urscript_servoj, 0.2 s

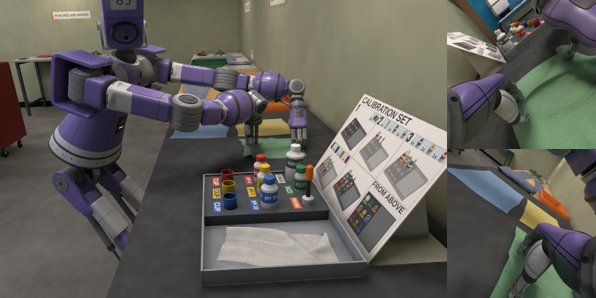R joints 104 -4 -84 59 101 -62 -51, 485 199 14, 0 2 -100, -27 96 2, 65, tips 9 -14 122, 21 63 124, 4 69 125, -13 68 122. L joints 106 23 -68 20 106 -80 -85, 658 232 16, 0 1 -100, -24 97 1, 33, tips 15 -31 125, 21 -76 126, 4 -83 125, -13 -74 122. Torso joints 387. Base. Camera 773 -1040 480, -29 89 -36, 96 29 -3
servoj([1.8072, -0.0676, -1.4626, 1.0336, 1.7644, -1.0741, -0.8916]) # right
rq_move(82) # right
set_thumb([0.009, -0.014, 0.122]) # right
set_index([0.021, 0.063, 0.124]) # right
set_middle([0.004, 0.069, 0.125]) # right
set_ring([-0.013, 0.068, 0.122]) # right
servoj([1.8537, 0.3968, -1.1815, 0.3531, 1.8567, -1.3880, -1.4894]) # left
rq_move(167) # left
set_thumb([0.015, -0.031, 0.125]) # left
set_index([0.021, -0.076, 0.126]) # left
set_middle([0.004, -0.083, 0.125]) # left
set_ring([-0.013, -0.074, 0.122]) # left
set_torso([0.387])
set_base([0.000, 0.000, 0.0000])

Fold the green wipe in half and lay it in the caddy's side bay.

servoj([1.8039, -0.0746, -1.4685, 1.0153, 1.7604, -1.0762, -0.8951]) # right
rq_move(79) # right
set_index([0.021, 0.067, 0.125]) # right
set_middle([0.004, 0.067, 0.124]) # right
servoj([1.8572, 0.3685, -1.1818, 0.3103, 1.8534, -1.3865, -1.5055]) # left
rq_move(179) # left
set_thumb([0.015, -0.032, 0.124]) # left
set_index([0.021, -0.070, 0.126]) # left
set_middle([0.004, -0.085, 0.125]) # left
set_ring([-0.013, -0.068, 0.122]) # left
set_base([0.000, 0.000, -0.0004])
